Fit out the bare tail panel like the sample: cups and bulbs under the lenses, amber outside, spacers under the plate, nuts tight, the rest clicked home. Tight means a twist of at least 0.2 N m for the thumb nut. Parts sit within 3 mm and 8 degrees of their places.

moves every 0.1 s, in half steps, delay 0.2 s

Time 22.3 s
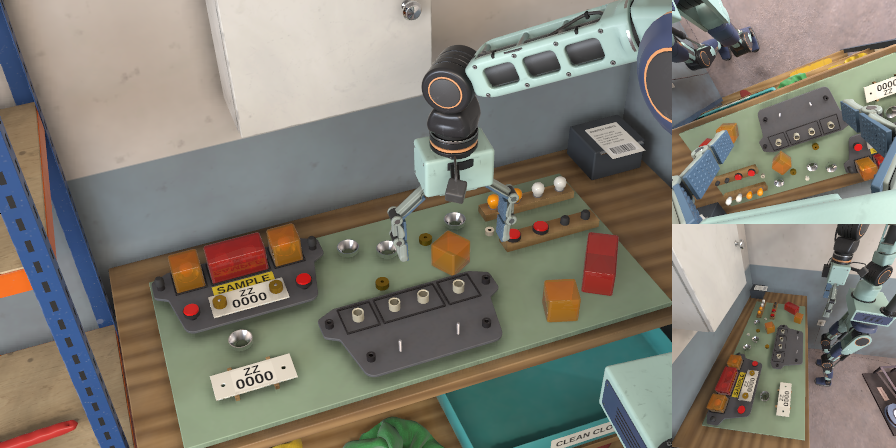C540 R526715488500600499402500480138e600613454

hold
B500502501
B501508504
B501516508
B501523512
B502528515
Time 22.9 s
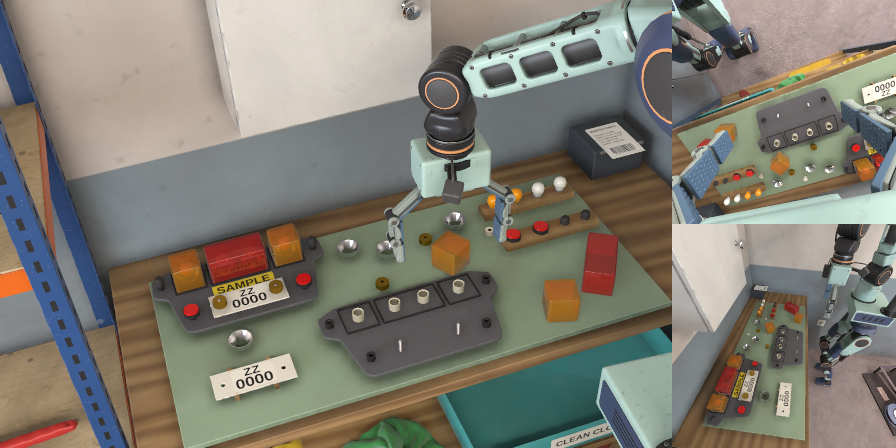C540 R520715486500600499402500478138e596613453

B502531517
B502531517
B502530516
B502528515
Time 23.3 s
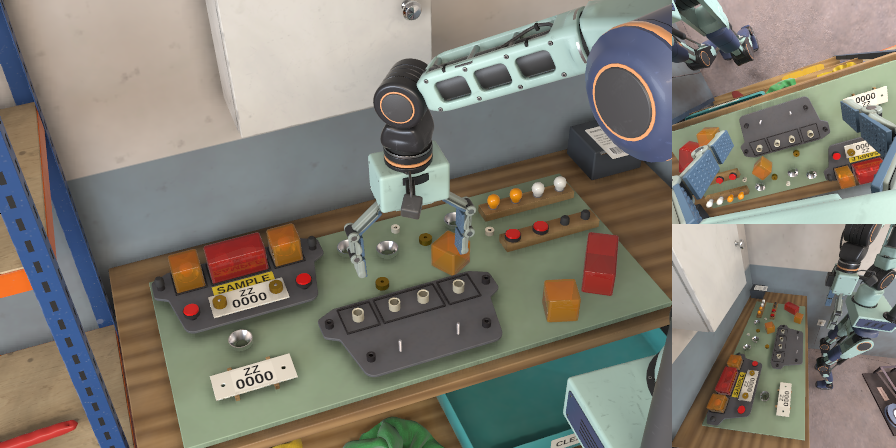C540 R504715479501600499404500473138e582613450

B502522512
B501515508
B500508504
hold
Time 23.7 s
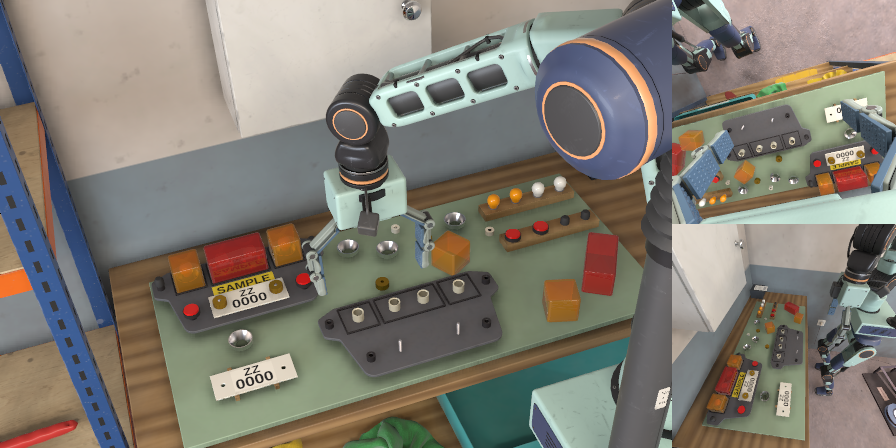C540 R494715474501600499405501470138e572613448

hold
hold
hold
hold
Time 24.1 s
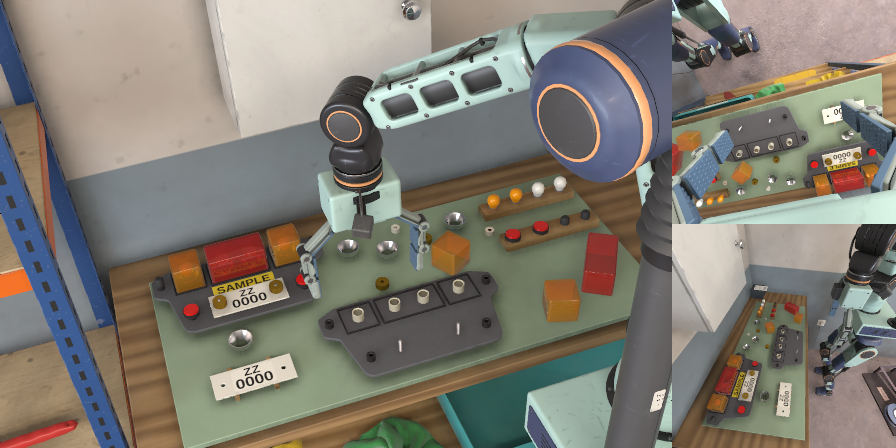C540 R494715474501600499405500470138e571613447

R482516513500510500495
R461532528500520500485
R443546541497532500500
R436554548497544500484
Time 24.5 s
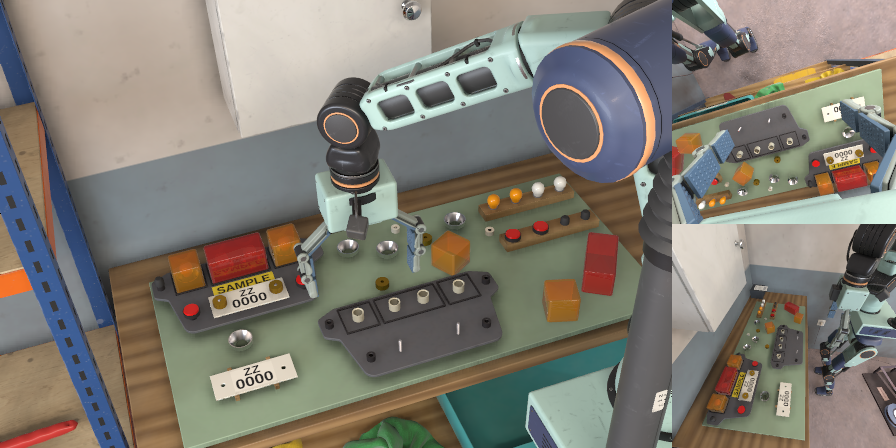C540 R490718477501600499403500477128e566615451

R431556552498550501500
R429558553498550501484
R431558552498550501500
R431558552498550504485
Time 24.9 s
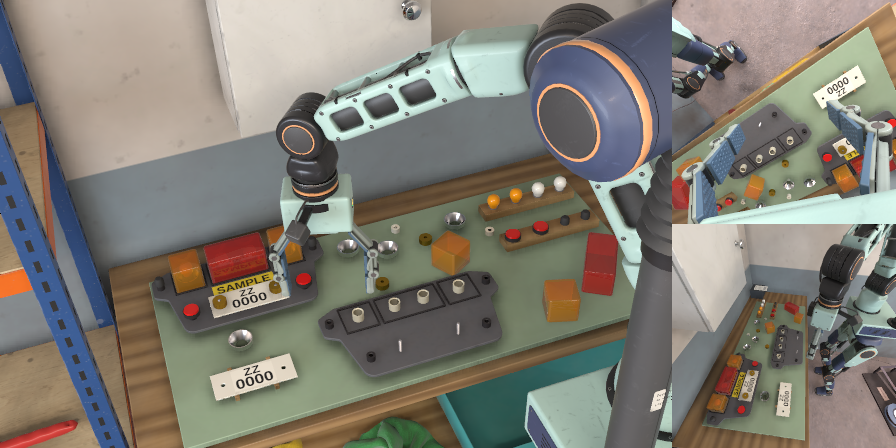C540 R475730488501600497401501512107e550624462

R430556550500550506500
R428554551500550503485
R430554550500548503500
R428558551500548506486
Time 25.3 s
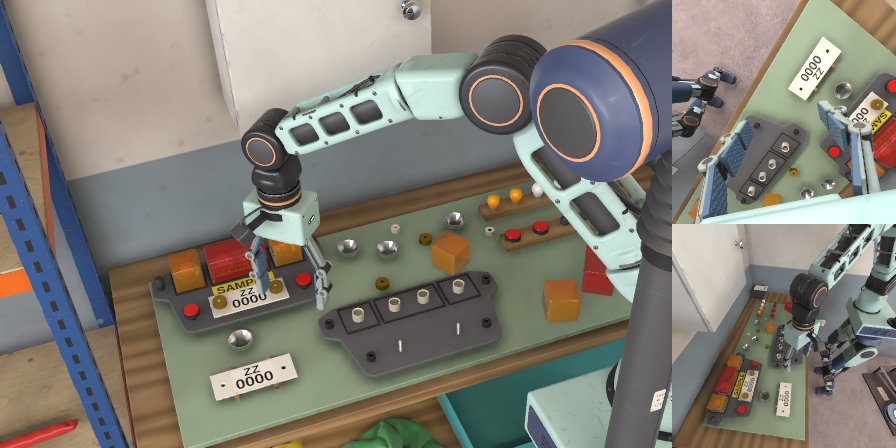C540 R460743499499600495413501549086e534638469

R431558549500550506500
R431560549500550503486
R434566546501550504500
R443570541501548504489
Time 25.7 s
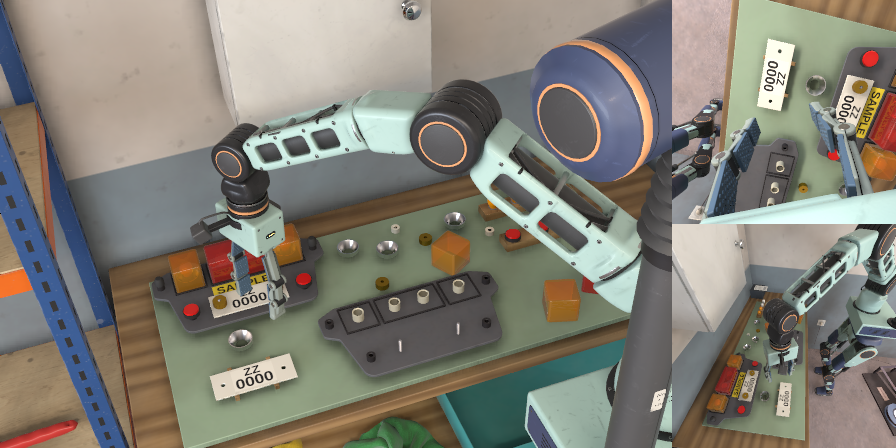C540 R443758511496600495440501580062e521657475

R456570532500544506500
R469566522500536506500
R482548513501524504500
R493530504503510503500
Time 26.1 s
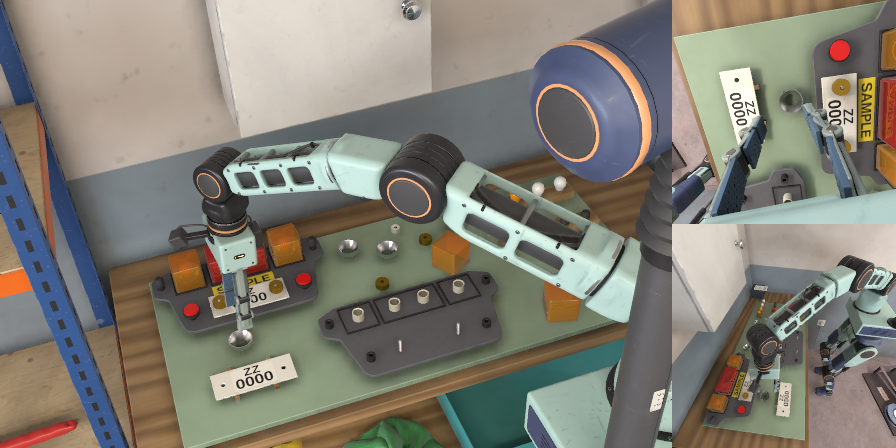C540 R435771517493600496465501594055e514677478

R498516501
R500506500
R500502500500500500500
R500500500
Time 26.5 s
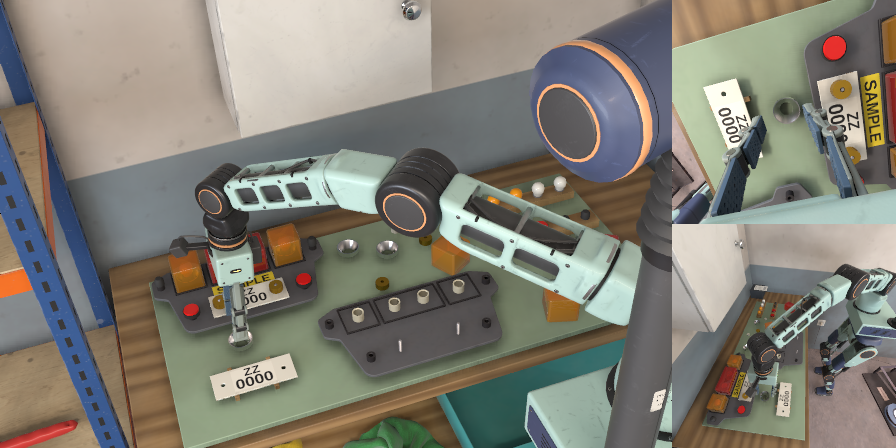C540 R434776517492600497470500595055e513679477

hold
hold
R500522503
R498544504
R500552503
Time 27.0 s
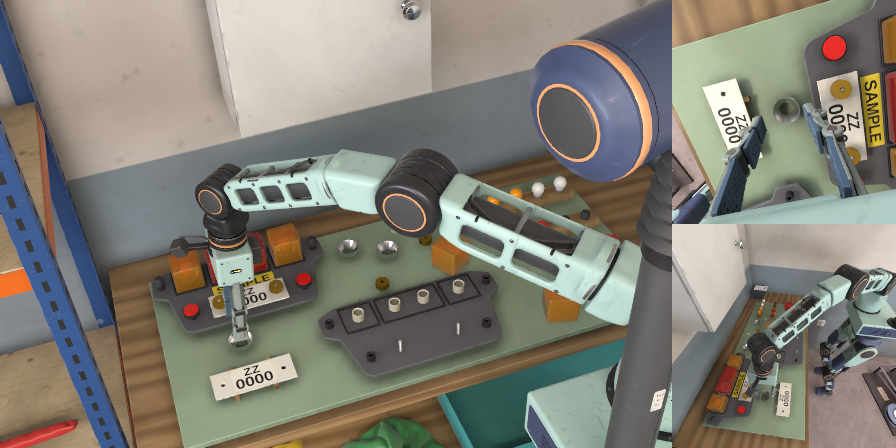C540 R434777517492600498470500595055e513681478

R500542503
R500526500
R500516500
R498506501
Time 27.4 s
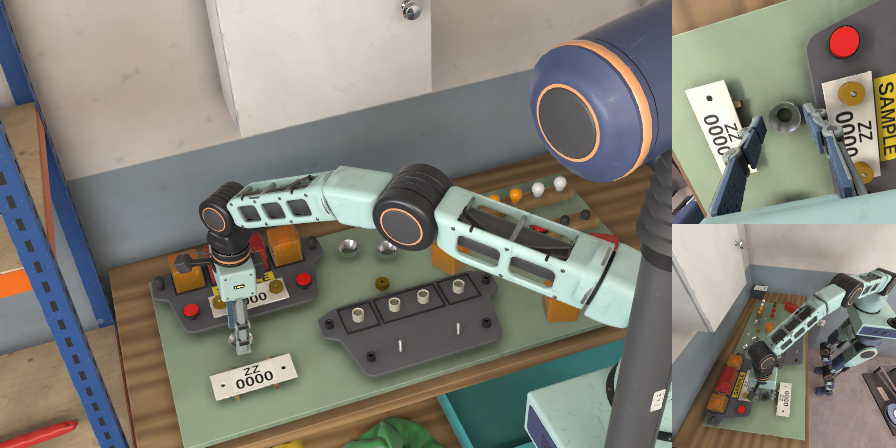C540 R434787518492600497470500595055e512687479

hold
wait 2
R500500500500500500485
hold
hold
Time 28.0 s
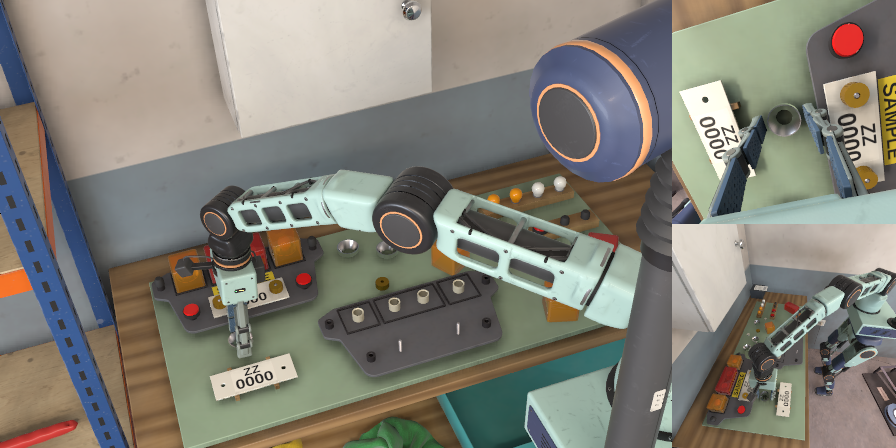C540 R434787518492600497470500595055e511688479

hold
hold
hold
R500500500500500500496
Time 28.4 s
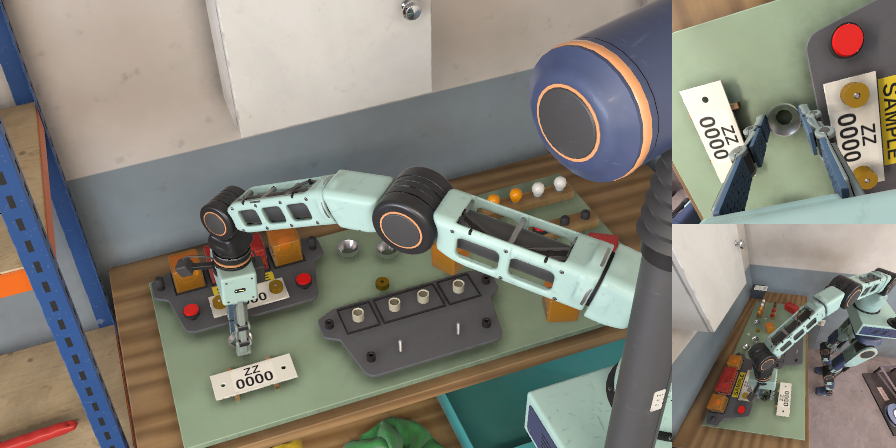C540 R434787518492600497470500595043e511688479

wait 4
R500472500
R506444500
R539436506
R576450511
R597464514
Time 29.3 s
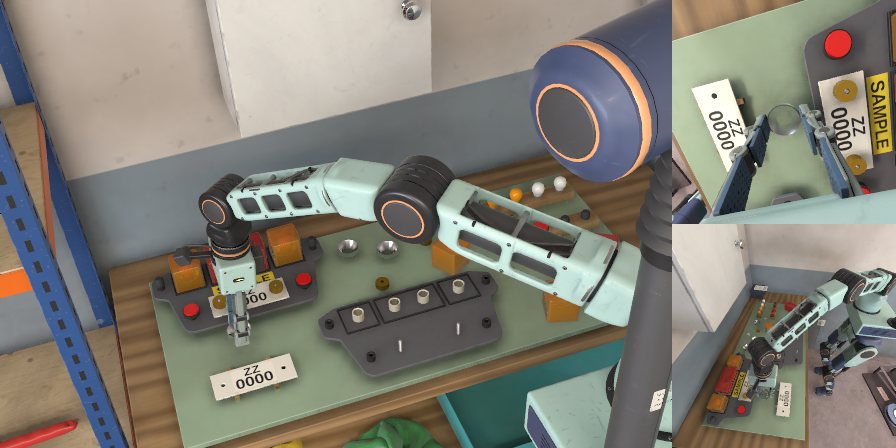C540 R437778518492600498470500595043e514677478

R603478512
R607488514
R605488512
R605492512
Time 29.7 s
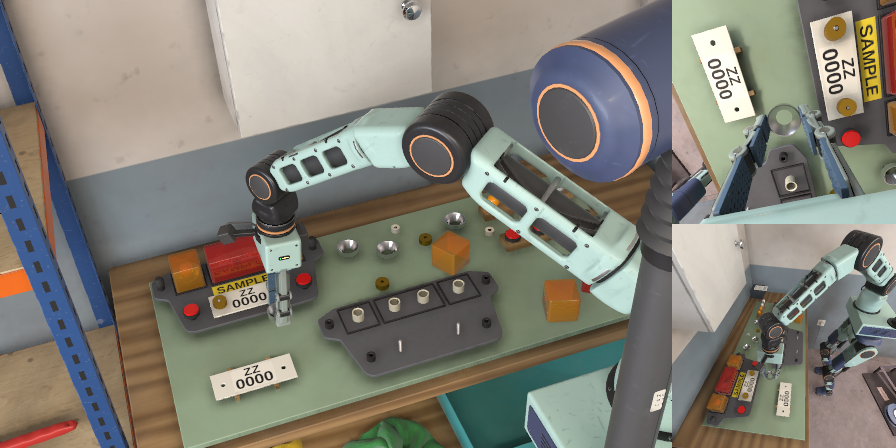C540 R459772521491600498470499595043e526655479

R604496513e556452515
R593504513
R577512510
R546520505
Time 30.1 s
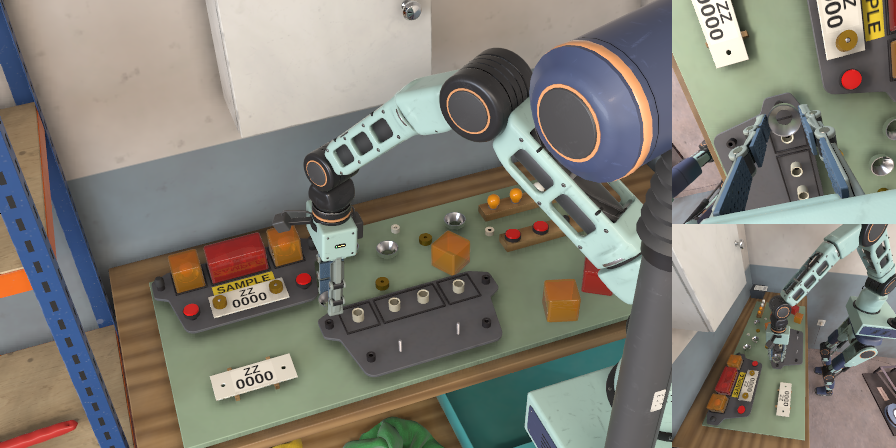C540 R481771524491600498469499595043e537644482

R523522502
R507518502
R501508502
hold
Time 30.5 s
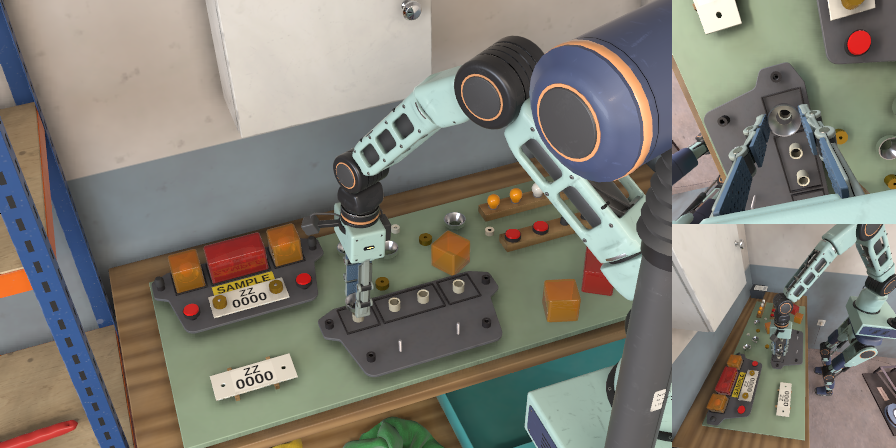C540 R488775525492600498469500595043e539644484

hold
R497506500
R496514501
R497520503
R500520500
